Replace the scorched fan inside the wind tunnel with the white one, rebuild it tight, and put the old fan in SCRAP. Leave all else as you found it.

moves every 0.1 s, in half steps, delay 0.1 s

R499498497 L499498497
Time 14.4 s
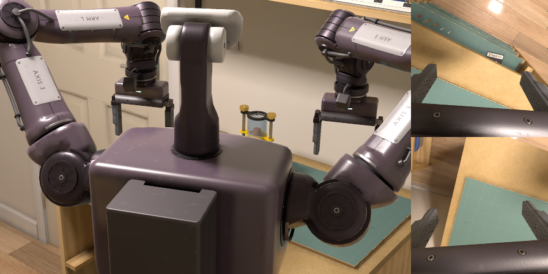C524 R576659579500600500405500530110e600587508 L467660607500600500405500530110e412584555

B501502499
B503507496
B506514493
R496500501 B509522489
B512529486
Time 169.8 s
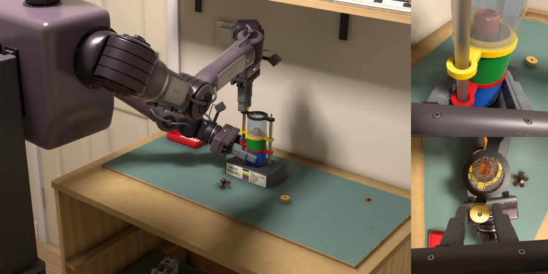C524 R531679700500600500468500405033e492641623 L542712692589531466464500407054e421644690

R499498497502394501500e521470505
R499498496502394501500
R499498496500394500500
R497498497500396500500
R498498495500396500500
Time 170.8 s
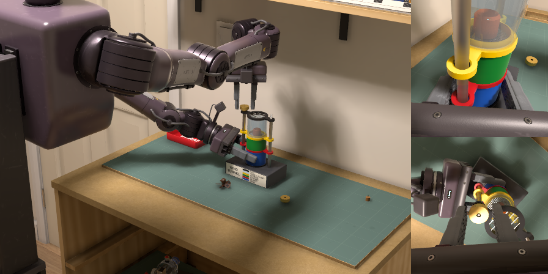C524 R531679700500600500600500501033e502624625 L542712692589531466464500407054e421644690

R499498496501580498500
R498498495501600498500
R498498495500606500500
R498498495500610500500
R498498495500608500500
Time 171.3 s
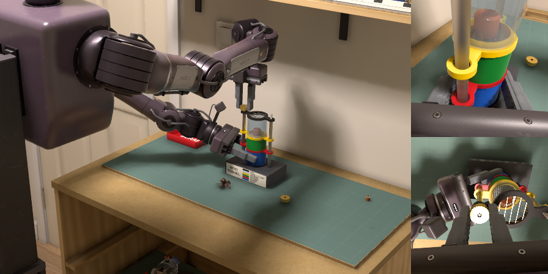C524 R531679700500600500579500439023e499630625 L542712692589531466464500407054e421644690

R497498497500606500500
R497498497500606500500
R497498497500606500500
R497498497498606499500
R496498499498606499500
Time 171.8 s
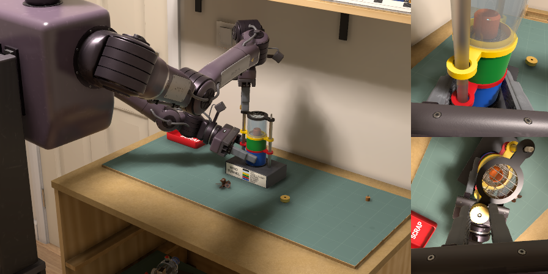C524 R532679700499600500488500401023e493639623 L542712692589531466464500407054e421644690

R496498499500598500510
R496498499500564500500
hold
R496498499500468500500
R496498499500420500500
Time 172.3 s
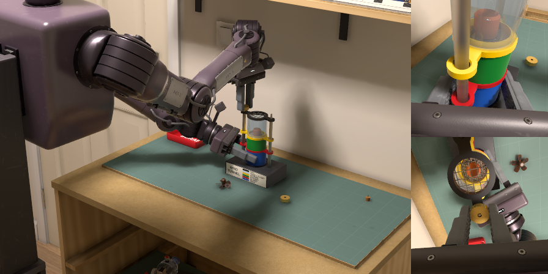C524 R531679700500600500429500430028e491643622 L542712692589531466464500407054e421644690

R499498497500400500500
R499498497500394500500
R499498497500392500500
R499498496502394501500e521470507
R498498495502396501500
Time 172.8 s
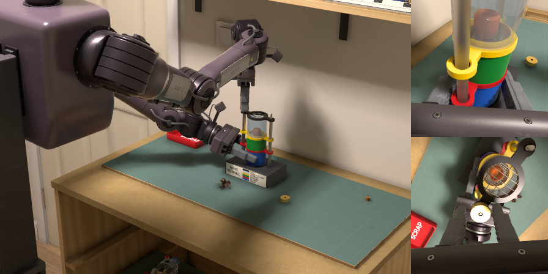C524 R531679700500600500508500400033e494638624 L542712692589531466464500407054e421644690

R498498495500396500500
R498496495500394500500
R498498495500394500500
R498498495500396500500e523458502
R498498493500402500482
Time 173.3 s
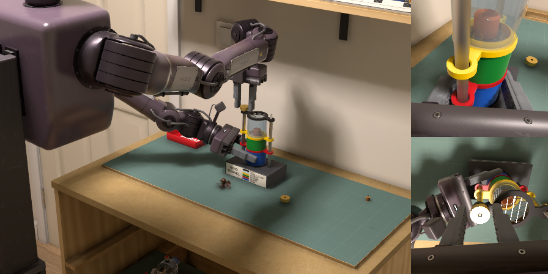C524 R531680701500600500594500465033e501626625 L542712692589531466464500407054e421644690

R496498494499434502500
R498496495500472500500
R498496495500492500500
hold
hold
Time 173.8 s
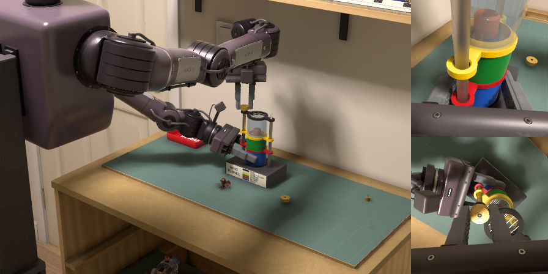C524 R531679701500600500600500506024e502622626 L542712692589531466464500407054e421644690

hold
hold
R498498493500544500500
R498498493500586500500e491528497
R498498495500602500500
R498498495500606500500
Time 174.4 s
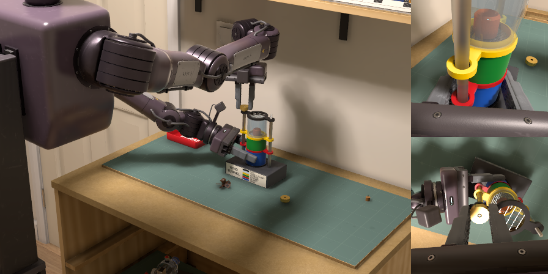C524 R531679701500600500590500456024e500627625 L542712692589531466464500407054e421644690

R498498495501608498500
R496498494501606498500
R496498494500604500500
R495498496500606500500
R495498496500606500500
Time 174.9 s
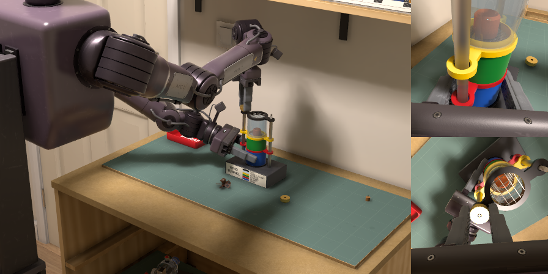C524 R532679700500600500508500400024e494638624 L542712692589531466464500407054e421644690

R495498496500604500500
R494498498500604500500
R494498498500600500510
R496498499500566500500
R496498501500522500500
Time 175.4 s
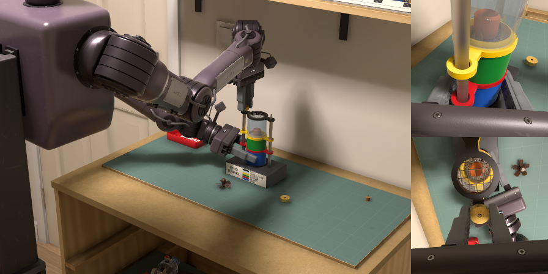C524 R532679700500600500430500429024e491643622 L542712692589531466464500407054e421644690

R496498501500466500500
R496498501500420500500
R496500499500400500500
R499498497500394500500
R499498497500394500500
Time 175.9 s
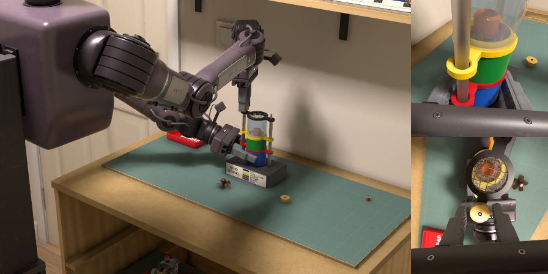C524 R531680700500600500477500403034e492641623 L542712692589531466464500407054e421644690

R499498496500394500500e521468507
R498498495499394502500
R497498497499394502500
R498496495502394501500
R498498495502396501500
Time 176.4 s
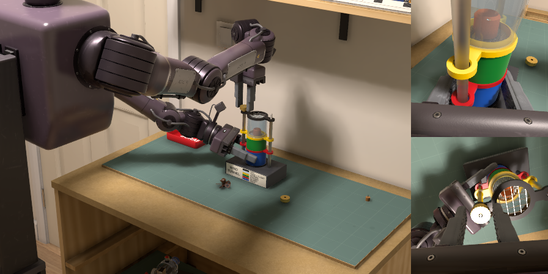C524 R531680701500600500579500438034e499630625 L542712692589531466464500407054e421644690

R498498495500396500500
R498498493500402500481
R496496494500434500500
R498496495500478500500
R498498495500534500500e496512499
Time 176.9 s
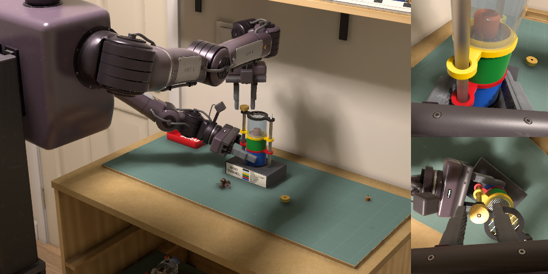C524 R531679701500600500600500503031e502622626 L542712692589531466464500407054e421644690

R498498493500580500500
R498498495500600500500e487536495
R498498495500606500500
R498498495500608500500
R496498494500606500500
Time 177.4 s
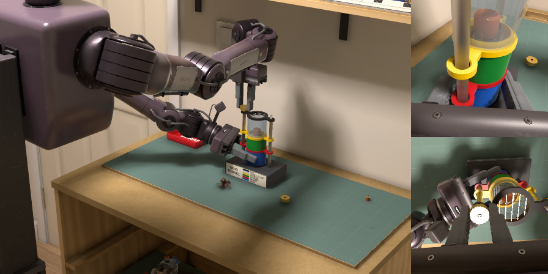C524 R532680700500600500572500430024e499629625 L542712692589531466464500407054e421644690

R496498494501604498500
R495498496501606498500
R495498496500606500500
R495498496500604500500
R494498498500606500500
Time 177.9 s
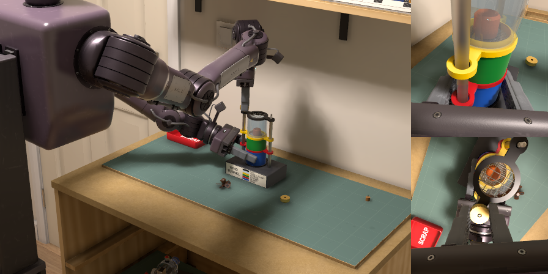C524 R532680700500600500478500402024e493639623 L542712692589531466464500407054e421644690

R494498498500600500510
R496498499500566500500
R496498501500528500500
R496498501500508500500
hold
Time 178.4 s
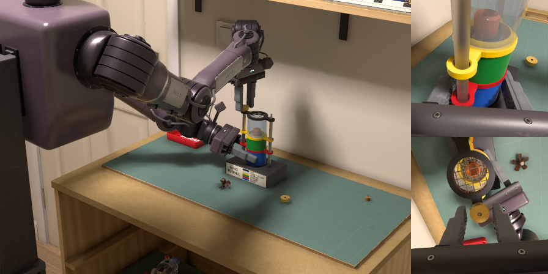C524 R531679700500600500425500434034e491643622 L542712692589531466464500407054e421644690

hold
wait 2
R499500496500458500500
R499500496500416500500
R499498497499400502500
R499498497500396500500
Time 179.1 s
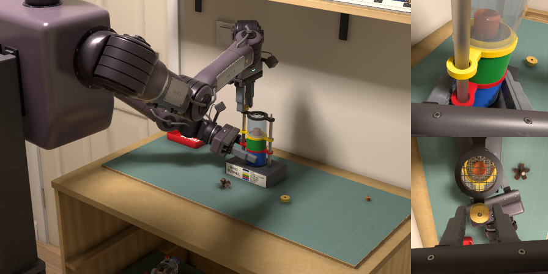C524 R531680700500600500449500414034e492642623 L542712692589531466464500407054e421644690

R497498497502394501500
R498498495502394501500
R499496496500396500500
R498498495500396500500
R498498495500396500500e527458503
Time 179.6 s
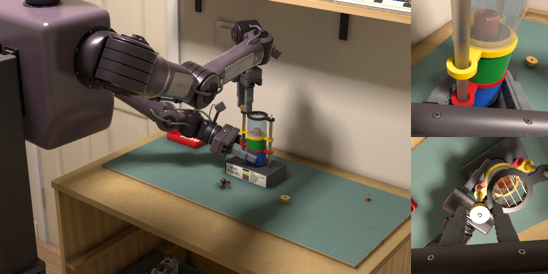C524 R532680700500600500556500417034e498632625 L542712692589531466464500407054e421644690

R498498495500394500500
R498498495500394500500
R498496495499402502481
R498496495499436502500
hold
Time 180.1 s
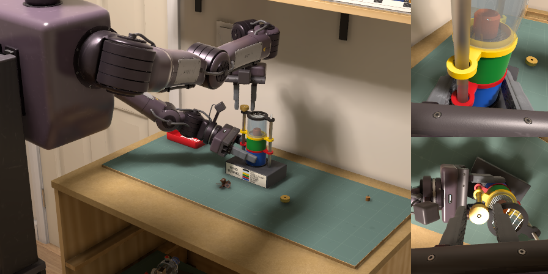C524 R531680700500600499600500493034e502623626 L542712692589531466464500407054e421644690

R496498494502532501500e494520498
R496498494502578501500
R498500493498600499500
R498500493498606499500
R498500493500608500500
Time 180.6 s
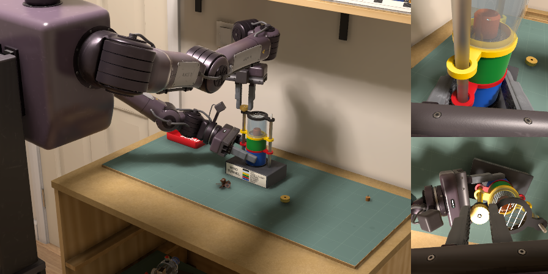C524 R531680701499600500590501456023e501627625 L542712692589531466464500407054e421644690

R496500494500608500500
R496500494498608499500
R496500494498608499500
R495500496498608499500
R495500496498608499500
